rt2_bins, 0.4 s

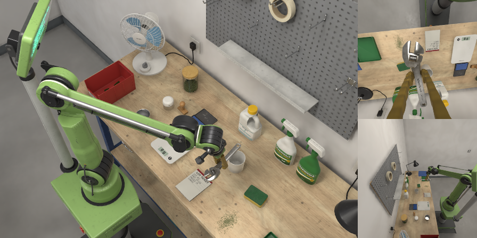R 424 -392 325, 26 3 -96, -10 99 0, 21. Camera -218 -997 1760, 36 49 -79, 76 -64 -5

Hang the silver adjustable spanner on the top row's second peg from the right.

0 169 131 193 131 103 123 255
